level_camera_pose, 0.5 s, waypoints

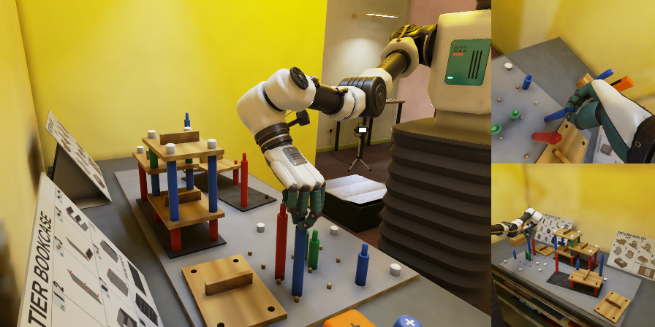R 105 276 547, 0 100 0, 63 0 -78, 4, tips 15 37 124, 24 56 125, 6 55 125, -10 40 65, -21 39 59. Base. Camera 450, 0 30 96, 100 -1 0
R526569387500600500563500422004t500500500i500500500m500500500r500500500l500500500 B500500500

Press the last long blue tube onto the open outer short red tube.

R526569387500600500563500422000t502516494i498491497m499492496r500500494l501501495
